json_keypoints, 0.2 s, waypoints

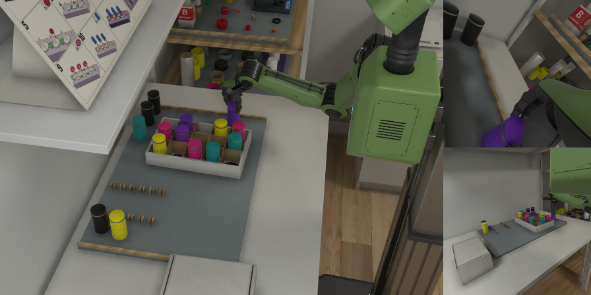R 514 -420 91, -7 -6 -100, 68 -73 0, 37, tips 15 18 124, 24 71 125, 6 70 125, -10 40 64. Base. Camera 193 1142 1293, 17 -73 -66, -97 -23 0
{"arm": {"points": [522.4, -412.6, 211.0, 494.8, -398.5, 91.6, 533.9, -440.5, 91.4], "thumb": [14.8, 17.9, 124.1], "index": [24.1, 70.9, 125.2], "middle": [6.4, 69.7, 125.1], "ring": [-10.4, 40.2, 63.5]}, "base": [0.0, 0.0, 0.000]}

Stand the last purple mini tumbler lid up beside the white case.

{"arm": {"points": [522.5, -412.3, 212.6, 500.0, -404.1, 93.1, 528.8, -435.1, 93.1], "thumb": [15.7, 31.2, 122.0], "index": [22.9, 62.8, 124.2], "middle": [6.4, 64.3, 123.8], "ring": [-10.4, 40.2, 60.6]}}
